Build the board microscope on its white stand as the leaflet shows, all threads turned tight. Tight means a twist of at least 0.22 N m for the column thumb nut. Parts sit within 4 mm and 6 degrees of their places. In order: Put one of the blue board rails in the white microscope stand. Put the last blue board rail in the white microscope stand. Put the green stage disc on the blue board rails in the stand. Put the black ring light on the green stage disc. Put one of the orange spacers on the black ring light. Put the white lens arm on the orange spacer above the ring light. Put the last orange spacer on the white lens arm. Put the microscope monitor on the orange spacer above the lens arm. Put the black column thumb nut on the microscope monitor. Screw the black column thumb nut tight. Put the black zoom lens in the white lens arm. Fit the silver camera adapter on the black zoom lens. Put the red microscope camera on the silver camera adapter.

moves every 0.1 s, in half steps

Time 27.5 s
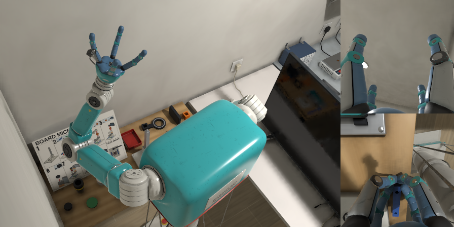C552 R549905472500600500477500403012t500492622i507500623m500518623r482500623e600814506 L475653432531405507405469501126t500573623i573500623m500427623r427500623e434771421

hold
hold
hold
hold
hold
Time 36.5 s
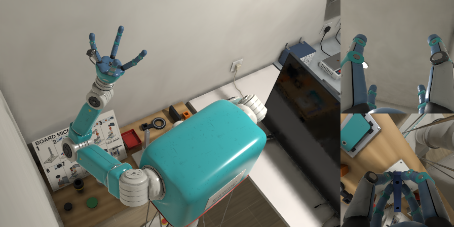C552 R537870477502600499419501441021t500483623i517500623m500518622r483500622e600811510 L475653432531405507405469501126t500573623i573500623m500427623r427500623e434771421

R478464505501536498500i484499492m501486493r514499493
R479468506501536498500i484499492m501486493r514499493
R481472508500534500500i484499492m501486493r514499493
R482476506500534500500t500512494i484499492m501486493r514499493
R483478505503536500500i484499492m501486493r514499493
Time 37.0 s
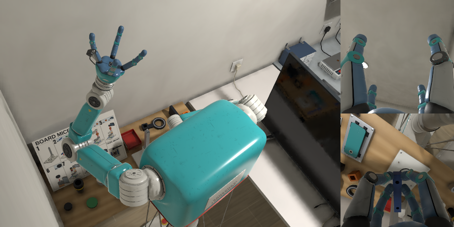C552 R531862479502600499404502471021t500483623i517500623m500518622r483500622e596813508 L475653432531405507405469501126t500573623i573500623m500427623r427500623e434771421

R485482503503536500500i484498492m501486493r514498493
R485486503500536500500i484498492m501486493r514498493
R487490503500536500500i484498492m501486493r514498493
R492494504502536501500i484498492m501486493r514498493
R493498502502534501500i484498492m501486493r514498493
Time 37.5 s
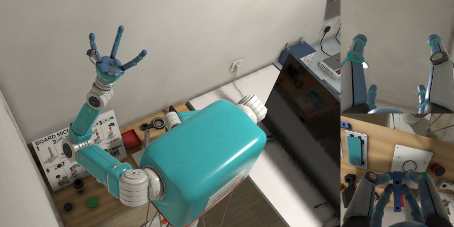C552 R527860480502600499400502505021t500483623i517500623m500518622r483500622e594816503 L475653432531405507405469501126t500573623i573500623m500427623r427500623e434771421

R497502500499532502500i484498492m501486493r514498493
R497502500499524502500i484498492m501486493r514498493
R498500499500516500500i484498492m501486494r514498494
R501498498500508500500i484498492m501486494r514498494
R501498498i484498492m501486493r514498493
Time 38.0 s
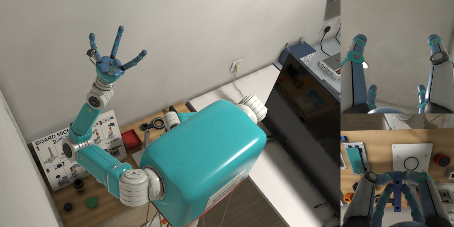C552 R527860480502600498403502525021t500483623i517500623m500518622r483500623e594818500 L475653432531405507405469501126t500573623i573500623m500427623r427500623e434771421

Ri484498492m502486493r514498493
Ri484498492m502486493r514498493
R500498500i484498492m502486493r514498493
R500504500i484498492m502486493r514498493 L501506498
R501518498i484498492m502486493r514498493e502522494 L501518498e500522500
R501532498i484498492m502486493r514498493e502540494 L501532498e500534500
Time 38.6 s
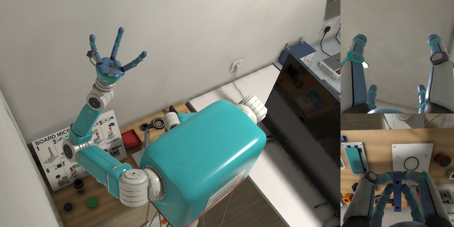C552 R526863480501600498403502525021t500483623i517500623m500518622r483500623e595820499 L475655432531405507405469501126t500573623i573500623m500427623r427500623e435774421

R501542498i484498492m502486493r514498493e501546496 L501542498e500546500
R500548500i484498492m502486493r514498493e504544495 L501548498e503552500
R501544498i484498492m502486493r514498493e503544497 L501544498e503548500
R501540498i484498492m502486493r514498493e503544497 L501540498e502544501
R501538498i484498492m502486493r514498493e501542498 L501538498e500542500
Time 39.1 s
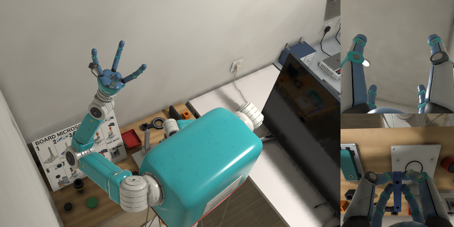C552 R526875480501600498403502525021t500483623i517500623m500518622r483500623e595832498 L475668432531405507405469501126t500573623i573500623m500427623r427500623e435786421

R501538498i484498492m502486493r514498493e501542498 L501538498e500542500
R501536498i484498492m502486493r514498493e501542498 L501536498e500540500
R501538498i484498492m502486493r514498493e500542497 L503538497e500540500
R501538498i484498492m502486493r514497493e500542497 L503538497e500540500
R500538500i484497492m502486493r514497493e500542497 L501538498e500542500
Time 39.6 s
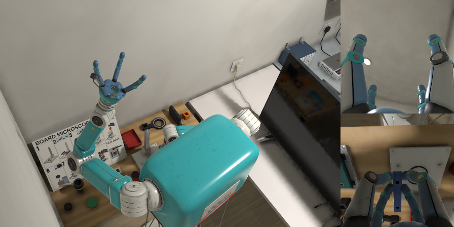C552 R527887480502600498403502525021t500483623i517500623m500518622r483500623e595844498 L475679432531405507405469501126t500573623i573500623m500427623r427500623e435798421

R500534500i484497492m502486493r514497493e500542497 L501536498e499538502
R500528500i484497492m502486493r514497493e498542499 L501528498e496530502
R501514498i484497492m502487493r514497493e497530500 L501514498e496516502
Ri484497492m502487493r514497493
Ri484497492m502487493r514497493
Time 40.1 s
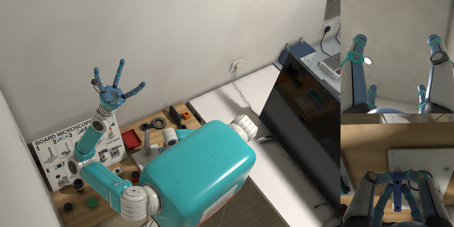C552 R527893480502600498403502525021t500483623i517500623m500518622r483500623e595852498 L475685432531405507405469501126t500573623i573500623m500427623r427500623e434804422

Ri484497492m502487493r514497493
Ri484497492m502487494r513497494
Ri484497492m502487494r513497494
R500504500i484497492m502487494r513497493
R500510500i484497492m502487494r513497494
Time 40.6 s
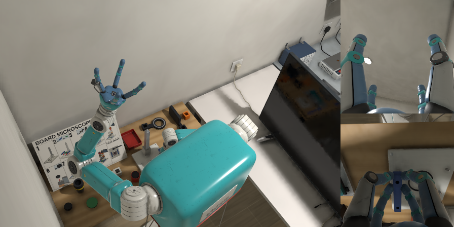C552 R526894480501600498403502525021t500483623i517500623m500518622r483500622e595852498 L475686432531405507405469501126t500573623i573500623m500427623r427500623e434804422

R501514498i484497492m502487494r513497494
R501514498i484497492m502487494r513497494
R501510498i484497492m502487494r513497494
R501504498i484497492m502487494r513497494
Ri484497492m502487494r513497494
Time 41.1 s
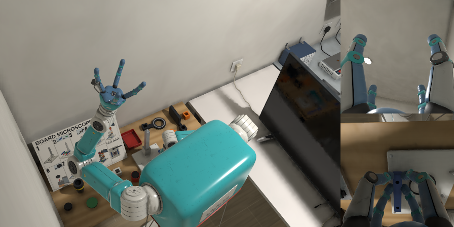C552 R527897480502600498403502525021t500483623i517500623m500518622r483500623e596853497 L475686432531405507405469501126t500573623i573500623m500427623r427500623e434804422

Ri484497492m502487494r513497494
Ri484497492m502487494r513497494
R500500500i483500492m500486493r515500492
R498504499502500501500
R500508497
R500508497503498500500
R501508498
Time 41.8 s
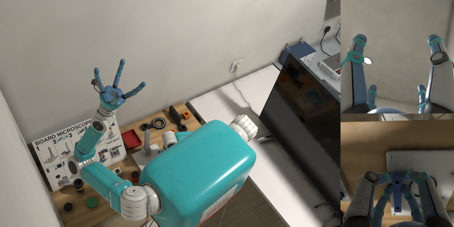C552 R526899480501600499403502524021t500483623i517500623m500518622r483500622e596853497 L475686432531405507405469501126t500573623i573500623m500427623r427500623e434804422

R500508500500500500500
R500508500
R501508498
R501508498
R500508500
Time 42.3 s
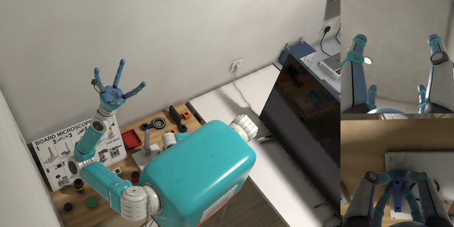C552 R526901480501600499403502524021t500483623i517500623m500518622r483500622e596853496 L475686432531405507405469501126t500573623i573500623m500427623r427500623e434804422

R500506500
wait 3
Rt500506498i491500497m500493497r508500497
Rt500501500i499500500m500499500r501500500
Rt500498500i501500500m500501500r499500500
Rt500497500i503500500m500503500r497500500
Rt500496499i504500499m500504499r497500499
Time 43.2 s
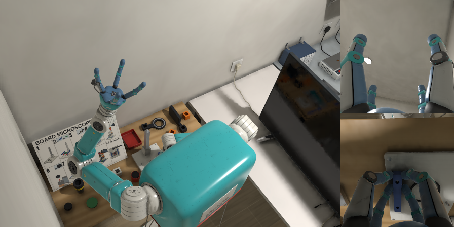C552 R526902480501600499403502524025t500481623i519500623m500519622r481500623e596853496 L475686432531405507405469501126t500573623i573500623m500427623r427500623e434804422

Rt500492500i509500500m500509500r492500500
Rt500492500i509500500m500510501r491500500
Rt500495500i506500500m500506501r493500501
Rm500502501
hold
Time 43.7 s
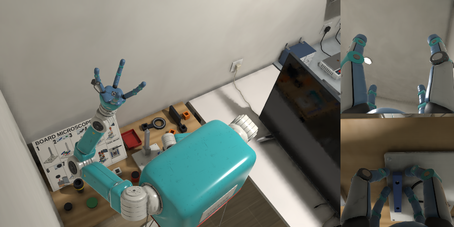C552 R526903480502600499403502524042t500473623i528500623m500528623r473500623e596853496 L475686432531405507405469501126t500573623i573500623m500427623r427500623e434804422

R501492498m500499500
R501484498
R501478498
R501476498
R500482500
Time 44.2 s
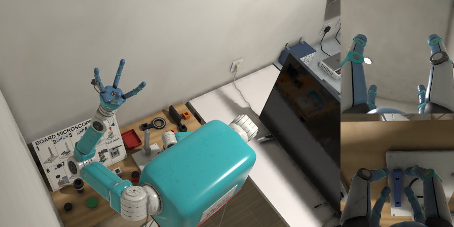C552 R526898480501600499403502524042t500473623i528500623m500528623r472500623e596853496 L475686432531405507405469501126t500573623i573500623m500427623r427500623e434804422

hold
hold
hold
R501492498 L503494497
R501480498e501486496 L503480497e500484500
R500464500e501470493 L501464498e502468501
